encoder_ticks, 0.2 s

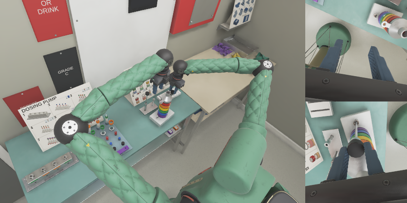R joints 131 59 -124 119 -72 82 138, 657 -315 252, 0 0 -100, -100 -9 -1, 28. L joints 113 20 -81 104 115 -100 99, 610 -99 427, 0 0 -100, 19 -98 0, 46. Torso joints 630. Base. Camera 130 460 1152, 44 -49 -75, -64 -76 12
3536,2715,642,3399,1232,2985,3615,28,3336,2274,1121,3232,3355,915,3176,46,630,0,0,2048

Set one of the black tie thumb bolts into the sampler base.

3559,2710,613,3400,1238,2972,3894,19,3336,2274,1121,3232,3355,916,3177,46,631,0,0,2048
